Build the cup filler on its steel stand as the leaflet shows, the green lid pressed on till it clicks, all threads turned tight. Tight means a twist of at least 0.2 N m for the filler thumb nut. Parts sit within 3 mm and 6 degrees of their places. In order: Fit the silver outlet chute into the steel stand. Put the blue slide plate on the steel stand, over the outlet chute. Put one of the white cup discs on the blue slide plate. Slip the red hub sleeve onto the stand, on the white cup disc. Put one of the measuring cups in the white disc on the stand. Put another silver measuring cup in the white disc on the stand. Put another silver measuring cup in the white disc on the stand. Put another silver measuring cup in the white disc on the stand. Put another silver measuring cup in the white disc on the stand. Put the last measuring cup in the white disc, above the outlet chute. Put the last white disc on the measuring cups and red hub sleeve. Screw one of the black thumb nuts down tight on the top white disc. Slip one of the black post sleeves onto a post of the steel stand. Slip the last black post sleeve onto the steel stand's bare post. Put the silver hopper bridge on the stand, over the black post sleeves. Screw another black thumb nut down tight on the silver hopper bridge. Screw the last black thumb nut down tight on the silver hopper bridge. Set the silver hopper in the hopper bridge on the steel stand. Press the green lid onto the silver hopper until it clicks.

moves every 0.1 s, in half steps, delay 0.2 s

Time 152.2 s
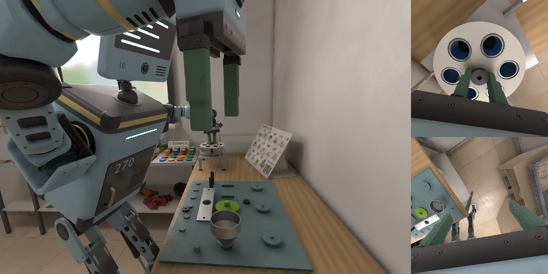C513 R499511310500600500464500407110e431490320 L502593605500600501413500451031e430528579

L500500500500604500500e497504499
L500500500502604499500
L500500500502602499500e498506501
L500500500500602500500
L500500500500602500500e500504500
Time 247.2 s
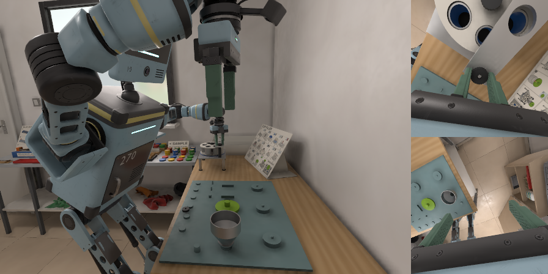C513 R503510338500600500471500404110e434490342 L514588577500600500595500531031e441531600

L500498500500602500500
L500498500500602500500
L500498500500604500500
L500498500499604498500
L500498500499598498500e498506501
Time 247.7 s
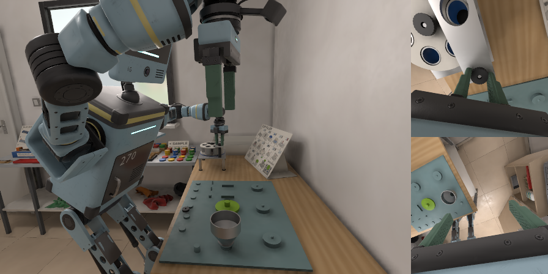C513 R503511338500600500471500404110e434490342 L514588577500600500574500433031e441531600

L500498500500562500500
hold
L500500500500508500500
hold
hold
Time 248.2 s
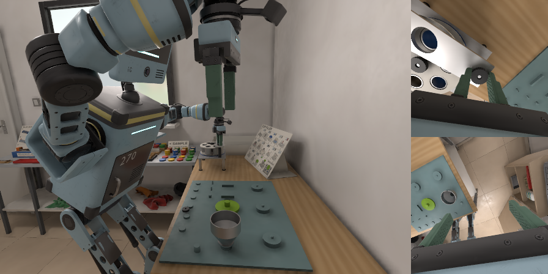C513 R503511338500600500471500404110e434490342 L515588577500600500529500404030e441532600

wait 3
L499502498
hold
hold
L499502498500546500500
L499502498500584500500
L500500500500564500500
hold
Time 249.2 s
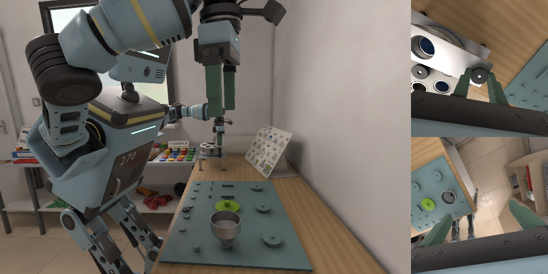C513 R503511338500600500471500404110e434490342 L514588577500600500507500400032e442531600

L500500500500506500500
hold
hold
L500500500500500500510
L500500500500500500509
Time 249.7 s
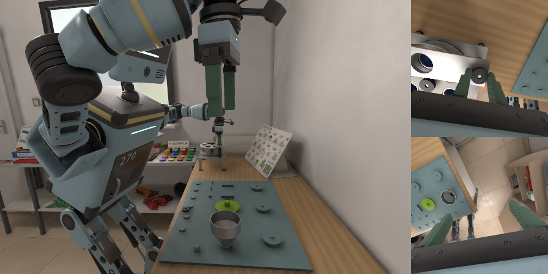C513 R503511338500600500471500404110e434490342 L514588577499600500488500401030e442531600

hold
hold
L500496500
L499472496
L498448487499496498500
L490452459500482500500
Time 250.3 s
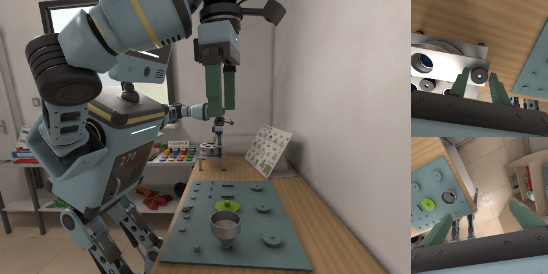C513 R503511338500600500471500404110e434490342 L514588577499600500488500401039e442531600

L484472432501470502500
L481498417500464500500
L479516413500462500500
L476526413500462500500
L476532413498462501503
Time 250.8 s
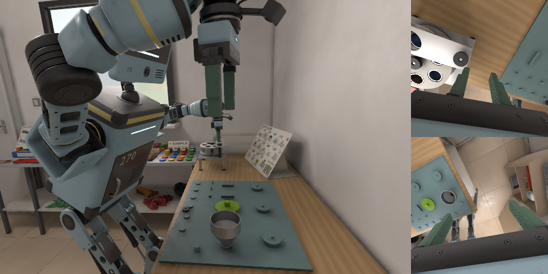C513 R503510338500600500471500404110e434490342 L512579566500600500504500400039e444531600

L474534412498464501500
L473534410500464500500
L470534410500462500500
L470534410498462501500
L467534409498462501500e565516467
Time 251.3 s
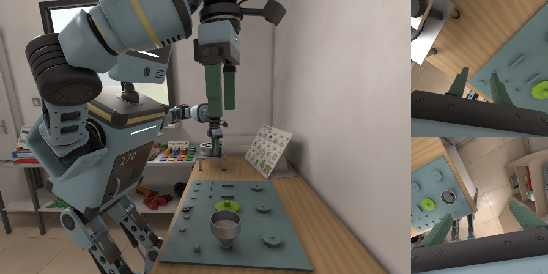C513 R503511338500600500471500404110e434490342 L506587542500600500538500407042e455533597

L466534408500462500500e570516461
L466532408499462498500e574518449
L463534407500462500500
L462532408500462500500
L460534409498464501500
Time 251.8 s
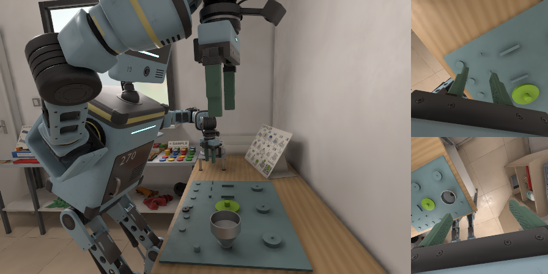C513 R503511338500600500471500404110e434490342 L497597514500600500570500429042e474538587

L459532408497464499500
L457532409499464498500e565538405
L455532410500464500500
L457532409500464500500
L455534410498466501500
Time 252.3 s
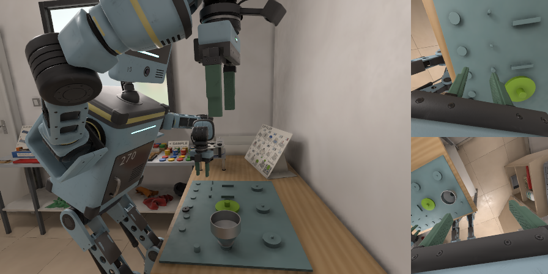C513 R503511338500600500471500404110e434490342 L486606488500600500590500457042e494549564

L454536411498466501500
L453536414500466500500
L454538415499468498500
L462538427499474498500
L471536448500480500500e491530439
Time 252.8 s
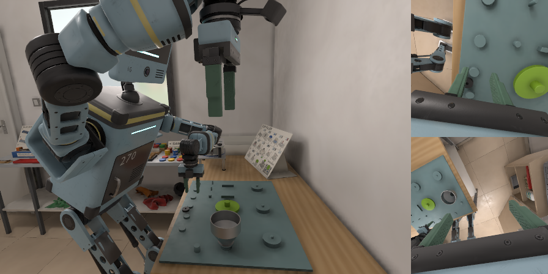C513 R503510338500600500471500404110e434490342 L475615466499600500599501485042e502563535

L484522472
hold
L500500500
hold
L500502500
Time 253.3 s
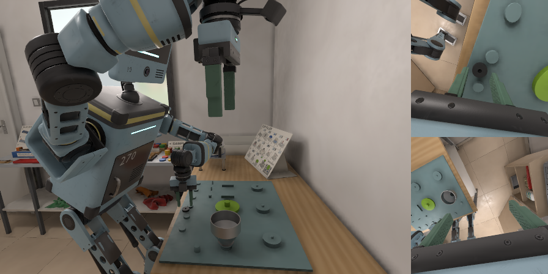C513 R503511338500600500471500404110e434490342 L468623451499600501600501503042e501570520

L500512500498498501500
L501524502
L501528502
L500526500
L499516498
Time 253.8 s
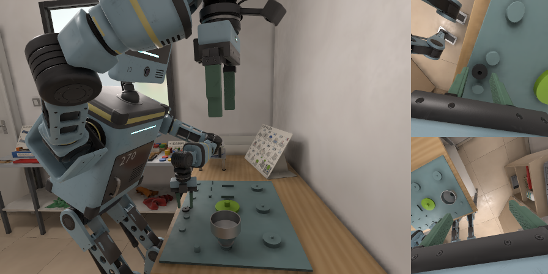C513 R503511338500600500471500404110e434490342 L468626451499600500600501503042e500571521

L500506500
hold
L500500500500500500478
hold
hold
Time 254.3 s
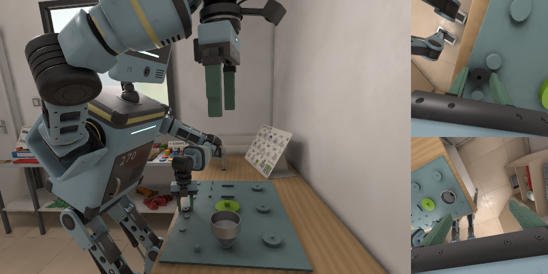C513 R503511338500600500471500404110e434490342 L468629451499600500600501503042e500573522

hold
hold
hold
L500480500
L502458506500498500500
L515446531500488500500
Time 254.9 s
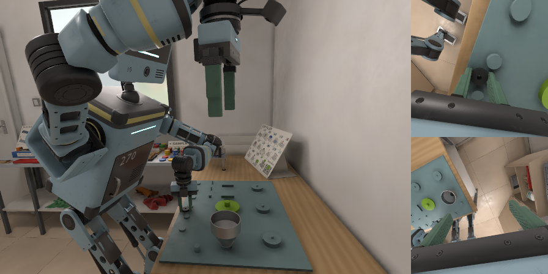C513 R503511338500600500471500404110e434490342 L468629451499600500600501503031e499573522

L529446560502476499500
L535452580500468500500
L538458587500464500500
L540462586501462502500
L539464585503464501500e480456601
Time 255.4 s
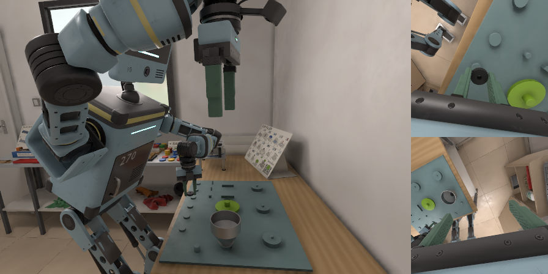C513 R503511338500600500471500404110e434490342 L474615465499600499597501522031e501566534

L537466586502464499500
L537468586500462500500
L537470586501462502500
L535472582503464501500
L533472584502464499500
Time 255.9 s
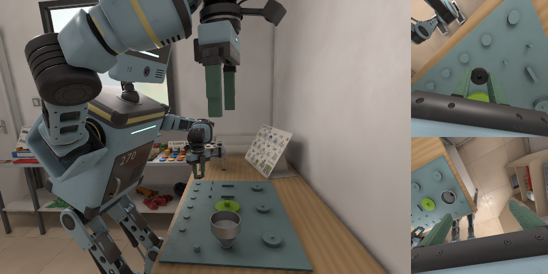C513 R503511338500600500471500404110e434490342 L484606489499600499583501555031e493555563

L532472582500464500500
L532472582500464500500
L532472582500464500500
L531472580500462500500
L530472579500462500500
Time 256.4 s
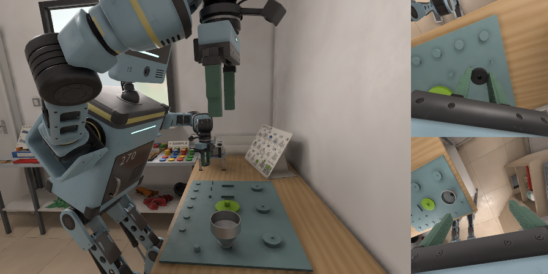C513 R503511338500600500471500404110e434490342 L492598510499600500562501578031e475544585

L528472580503464501500
L527472578503464501500
L526472576500464500500
L526472576500462500500
L524472577500464500500
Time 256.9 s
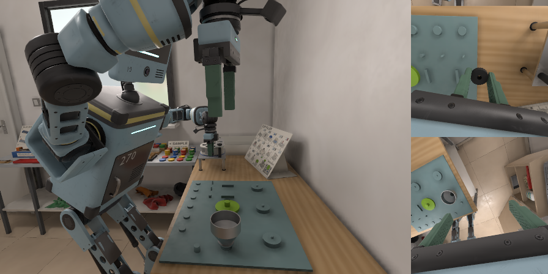C513 R503511338500600500471500404110e434490342 L499591532499600500532500595031e457534596

L523472576502464499500e460486512
L522472574502464499500e466496510
L522472574500464500500e473496506
L522472574500462500500e474490505
L519476573501462502500e479492504
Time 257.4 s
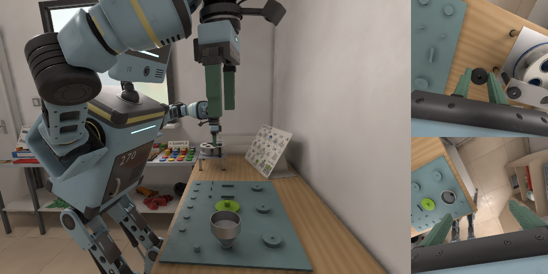C513 R503510338501600500471500404110e434490342 L506582555500600500494500600031e445529600

L518484572502464499500
L518492572502464499500
L518500572500462500500
L517502570500464500500
L516502568502464499500
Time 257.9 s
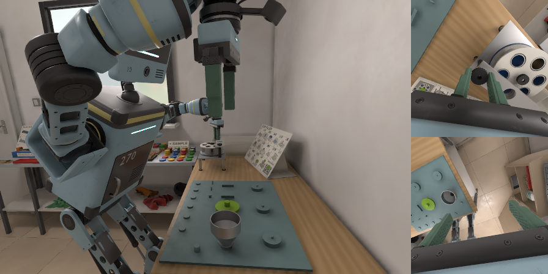C513 R503510338500600500471500404110e434490342 L511577575499600500459500591031e439527601

L514500569502464499500
L514502569500462500500
L513504568500462500500e504504499
L512504566502464499500e507508500
L511502564502464499500
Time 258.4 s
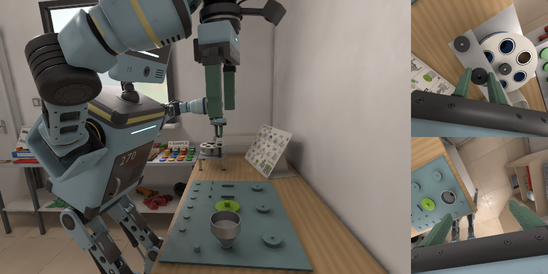C513 R503511338500600500471500404110e434490342 L514578593500600500433500574031e438526601

L509502566502464499500
L509506566500464500500
L508504564500464500500
L507504562500462500500
L505506563502462499500
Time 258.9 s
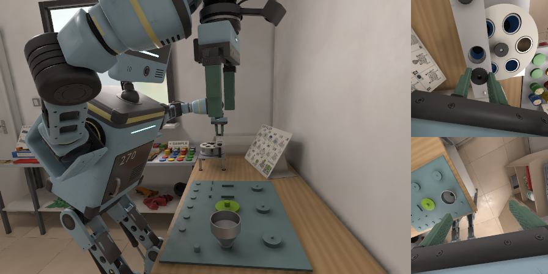C513 R503511338500600500471500404110e434490342 L517579611500600500411500546031e441527600

L505512563503464501500
L504518557503468501500
L505524547500472500500
L501516528500482500500
hold
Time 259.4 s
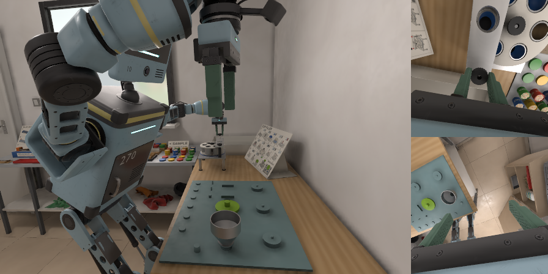C513 R503511338500600500471500404110e434490342 L518581628500600501401499514031e446529599

L498500501
hold
hold
L502506499
L501510497
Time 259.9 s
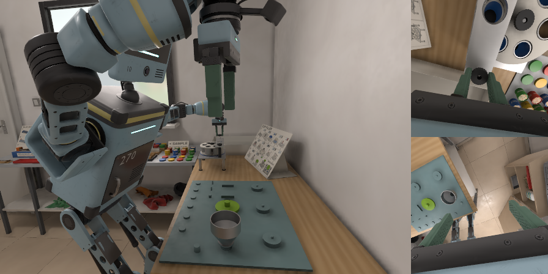C513 R503511338500600500471500404110e434490342 L518584631500600501400499506031e448530599

L501510497
L500508500502500499500
L502510499
L500514500500500500500
L500510500
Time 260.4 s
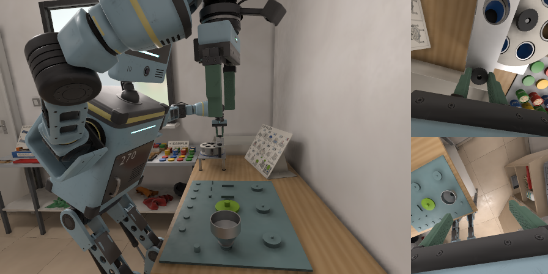C513 R503511338500600500471500404110e434490342 L518586631500600501400500506031e448530599

hold
hold
L498504501500544500500
L498504501500590500500
L498504501500606500500
L500504500500608500500e501506502
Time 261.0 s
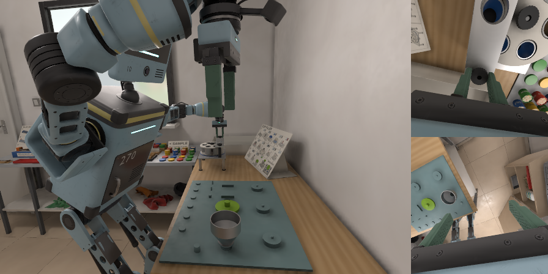C513 R503511338500600500471500404110e434490342 L518587631500600501402500519031e448530599

L500504500500610500500
L500504500500610500500
L500504500500608500500
L500504500502608499500
L500504500502608499500
